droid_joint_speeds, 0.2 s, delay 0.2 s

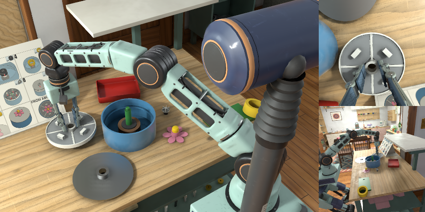R joints -26 54 7 51 -6 76 32, 600 321 63, -1 0 -100, 0 100 0, 34. Torso joints 221. Camera -370 543 932, 65 -40 -64, -53 -85 -1

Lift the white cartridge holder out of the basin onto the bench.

[0.00, 0.03, 0.00, 0.05, 0.00, -0.07, 0.00, 0.99, 0.000]
